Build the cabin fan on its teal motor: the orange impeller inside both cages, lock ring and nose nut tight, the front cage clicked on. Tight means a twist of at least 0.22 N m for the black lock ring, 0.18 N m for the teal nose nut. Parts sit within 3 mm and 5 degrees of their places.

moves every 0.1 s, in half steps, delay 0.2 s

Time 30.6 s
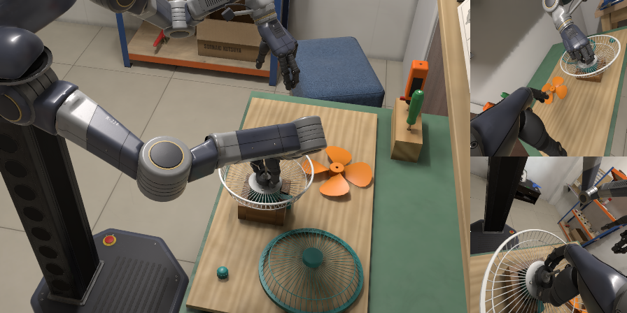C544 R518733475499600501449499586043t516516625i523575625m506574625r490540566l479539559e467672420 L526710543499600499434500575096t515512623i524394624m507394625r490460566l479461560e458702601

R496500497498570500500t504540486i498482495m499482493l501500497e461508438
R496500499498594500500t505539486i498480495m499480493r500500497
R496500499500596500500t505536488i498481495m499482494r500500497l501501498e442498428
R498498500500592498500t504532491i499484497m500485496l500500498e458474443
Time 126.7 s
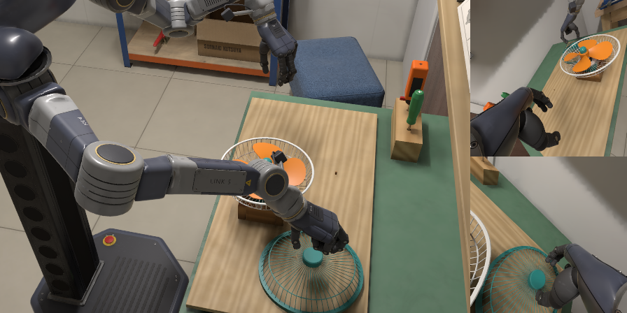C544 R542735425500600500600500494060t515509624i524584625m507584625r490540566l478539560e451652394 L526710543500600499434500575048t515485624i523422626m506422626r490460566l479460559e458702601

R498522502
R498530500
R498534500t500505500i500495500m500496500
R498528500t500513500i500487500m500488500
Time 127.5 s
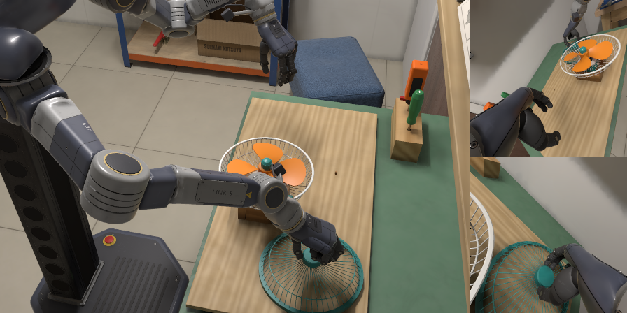C544 R542744425500600500600500494039t514519624i524572625m507573625r490540566l478539560e452658396 L526710543500600499434500575048t515485624i523422626m506422626r490460566l479460559e458702601

Rt503530491i498488496m499489495r500500497l501500497
Rt504540486i498482495m499484494l501501497
Rt504537486r500500497
Rt504539485i498479494m499481493r500500497l501501498
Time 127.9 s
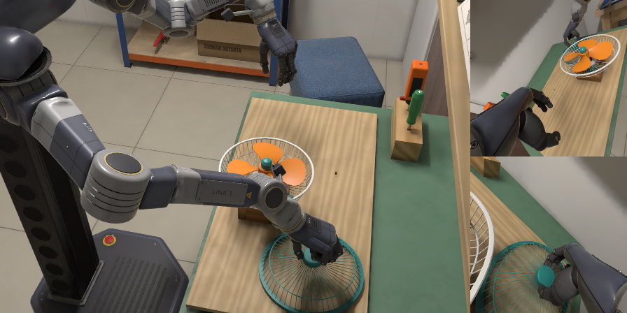C544 R542744425500600500600500494036t515521624i524572625m506572624r490540564l479539557e452658396 L526710543500600499434500575048t515485624i523422626m506422626r490460566l479460559e458702601

Rl500500498
Rm500481493r500500497l500500498
hold
Rr500501497l500501498
hold
R498500502500498500500
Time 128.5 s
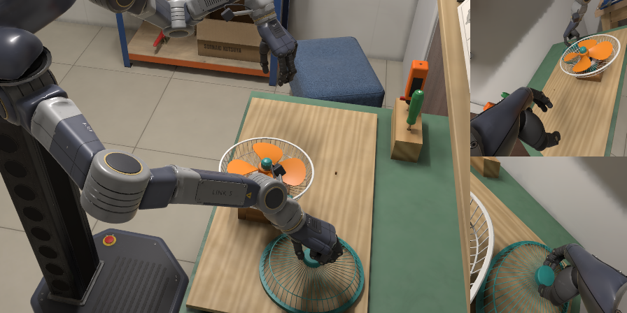C544 R542744425500600500600500494035t515522624i525572625m506572624r490541559l478541553e452658396 L526710543500600499434500575048t515485624i523422626m506422626r490460566l479460559e458702601

Rr500501498l500501498
hold
R498496500
R499482496i496479494r499501499
R502464488
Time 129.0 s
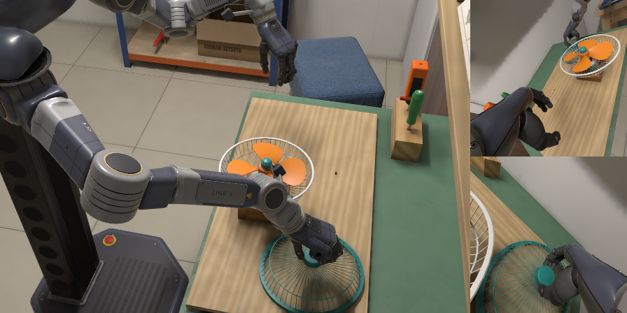C544 R542744425500600500600500495035t515522624i525572625m506572624r490542556l478542551e452658396 L526710543500600499434500575048t515485624i523422626m506422626r490460566l479460559e458702601

R508444479e495470493
R511426474e493462495
R508408479e487460492
R501396494e485450493
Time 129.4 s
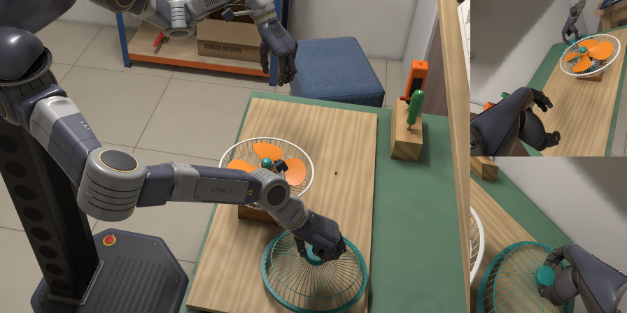C544 R544735422500600500600500495035t514522624i524572625m506572625r489542556l478542551e450652394 L526710543500600499434500575048t515485624i523422626m506422626r490460566l479460559e458702601

R494392509e486444497
R488396522e489444502
R477416547e491446506
R465438569e494454509
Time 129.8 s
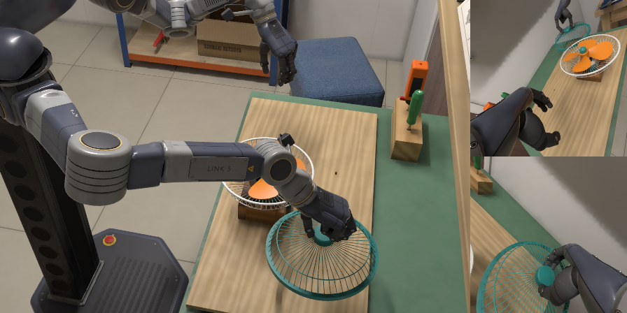C544 R544713421500600500600500495035t514522624i524572625m506572625r489542556l478542551e447639393 L526710543500600499434500575048t515485624i523422626m506422626r490460566l479460559e458702601

R457464586e501482506
R456484593
R453496597
R454498595e523506517
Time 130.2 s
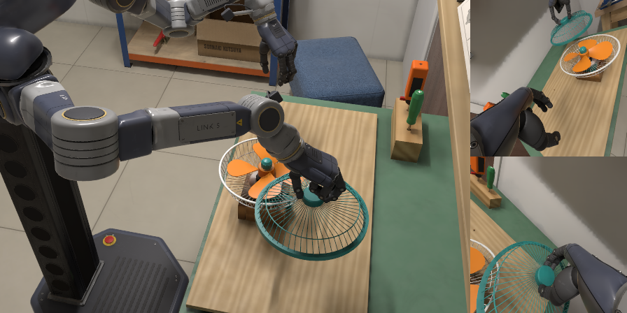C544 R536702437500600500600500495035t514522624i524572625m506572625r489542556l478542551e446633395 L526710543500600499434500575048t515485624i523422626m506422626r490460566l479460559e458702601

R453498597e529512520
R454500595e533500529
R457498588e534492535
R461498576e531496532
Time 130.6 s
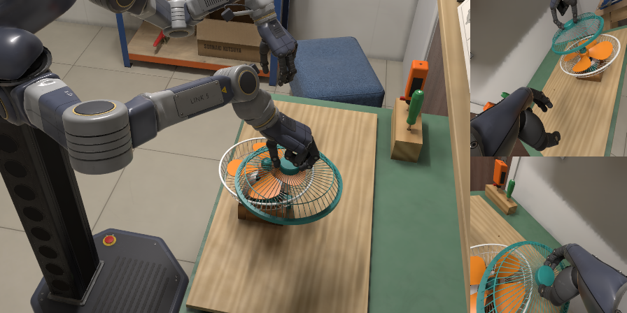C544 R526701459500600500600500495035t514522624i524572625m506572625r489542556l478542551e452632400 L526710543500600499434500575048t515485624i523422626m506422626r490460566l479460559e458702601

R471498556e523496527
R479498535502500500500e515496519
R489498516
hold
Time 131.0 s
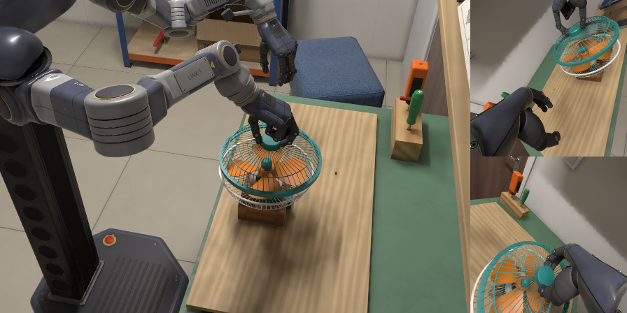C544 R519701473500600500600500495035t514522624i524572625m506572625r489542556l478542551e457631406 L526710544500600499434500575048t515485624i523422626m506422626r490460566l479460559e458702601

hold
hold
hold
R496514499
R496528499
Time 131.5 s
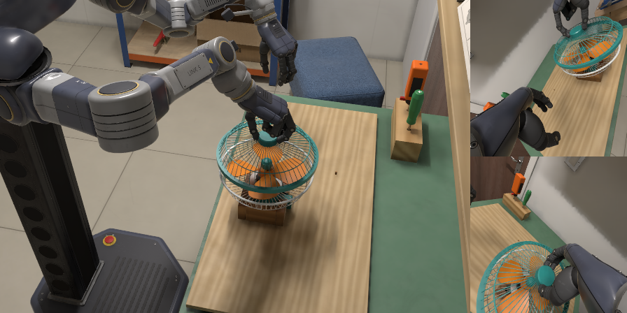C544 R518701475500600500600500495035t514522624i524572625m506572625r489542556l478542551e457631406 L526710543500600499434500575048t515485624i523422626m506422626r490460566l479460559e458702601

R498536500
R498538500
R496532499
R496520499e504508501
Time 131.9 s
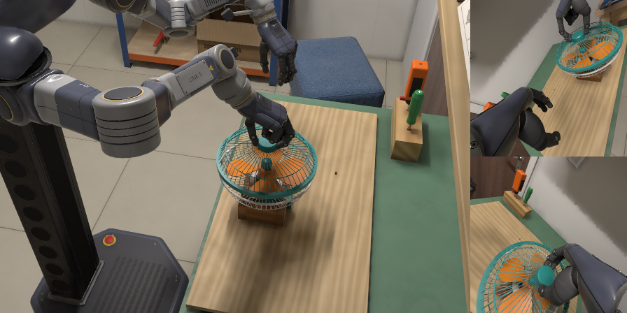C544 R518708475500600501600500495035t514522624i524572625m506572625r489542556l478542551e459636406 L526710543500600499434500575048t515485624i523422626m506422626r490460566l479460559e458702601

R498512500e504504503
R498510500e504506503
R498510500e502510498
R496512497e502508500
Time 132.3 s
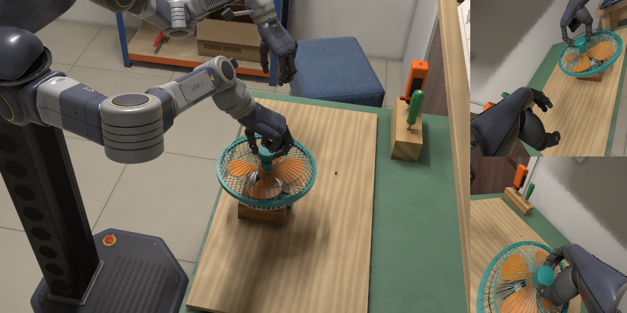C544 R518713475500600501600500495035t514522624i524572625m506572625r489542556l478542551e460637407 L526710543500600499434500575048t515485624i523422626m506422626r490460566l479460559e458702601

R496516497502500500500e502510500
R496522497e504510503
R496526497e504514501
R496528497
